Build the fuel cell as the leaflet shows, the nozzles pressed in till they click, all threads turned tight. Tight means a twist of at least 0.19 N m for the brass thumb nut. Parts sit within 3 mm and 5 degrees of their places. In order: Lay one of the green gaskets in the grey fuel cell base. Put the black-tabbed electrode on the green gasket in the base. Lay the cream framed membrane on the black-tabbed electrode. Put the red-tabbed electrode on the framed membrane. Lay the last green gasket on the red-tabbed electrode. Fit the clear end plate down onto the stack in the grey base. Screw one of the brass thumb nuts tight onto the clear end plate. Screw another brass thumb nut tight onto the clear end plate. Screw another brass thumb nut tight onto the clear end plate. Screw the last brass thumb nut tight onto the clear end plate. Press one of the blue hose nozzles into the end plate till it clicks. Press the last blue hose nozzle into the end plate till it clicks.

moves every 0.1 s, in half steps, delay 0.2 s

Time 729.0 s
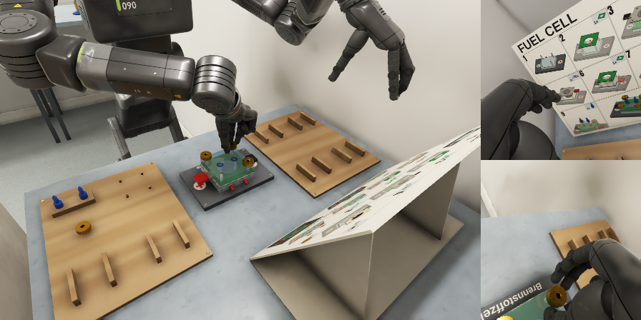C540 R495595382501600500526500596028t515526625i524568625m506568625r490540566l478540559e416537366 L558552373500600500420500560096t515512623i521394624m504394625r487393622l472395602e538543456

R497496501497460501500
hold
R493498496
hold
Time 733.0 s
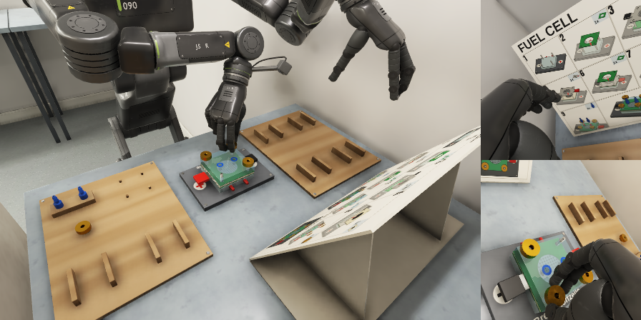C540 R495595382500600500464500407019t515529625i524563625m506562626r490543556l478542551e432539377 L559552373500600500420500560096t515512623i521394624m504394625r487393622l472395602e538543456

R497498501500384500500t499498500i500503500m500503500
R497498501500378500500t500497500m500504500
R497496501500378500500t500498500r500498502l500499502
R496496502499378497500r500499503l500499503e413466458
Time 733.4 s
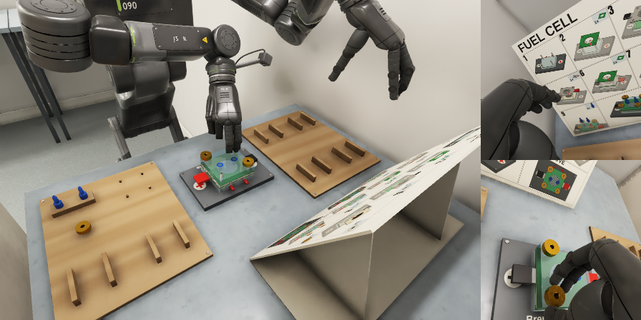C540 R495595382500600500522500402024t514527625i524566625m506565626r490543556l478542551e422531367 L558552373500600500420500560096t515512623i521394624m504394625r487393622l472395602e538543456

R498496503499380497500t501500500i499501500r500498507l501498505
R498498503501386498500t501501500l501499503
R500496500501406498500e466456487
R501496498499428497500r500500502l501499503
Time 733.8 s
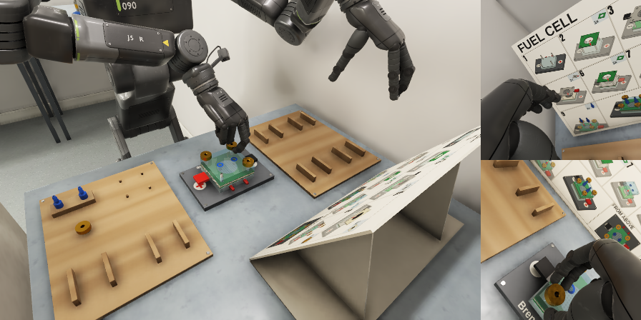C540 R495595382500600500587500450028t514525625i524567625m506568626r490541559l478541554e406524359 L558552373500600500420500560096t515512623i521394624m504394625r487393622l472395602e538543456

R500496500499440497500r500500502
R499496502501444498500r500500502
R500496500501446498500r500500502l500500502
R500496500498446499500l500500501e496532499
